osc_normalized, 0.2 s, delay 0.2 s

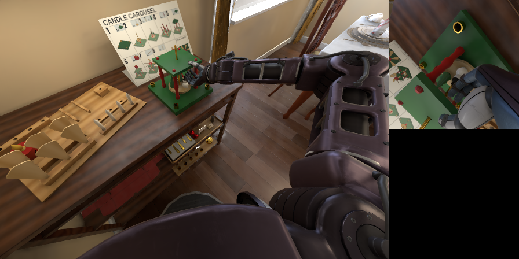R 621 -111 165, 84 54 10, 14 -4 -99, 28, tips 13 19 104, 18 59 105, 3 60 105, -11 59 102, -23 61 92. Base. Camera 120 -17 484, 53 -12 -84, -22 -98 0

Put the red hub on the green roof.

[-0.123, 0.042, 0.172, 0.000, 0.000, 0.000, 0.30, 0.000, 0.000, 0.000, 0.000, 0.000, 0.000, 0.000, 0.000, 0.000, 0.000, 0.000, 0.000, 0.000, 0.000, 0.000, 0.000, 0.000, 0.000]
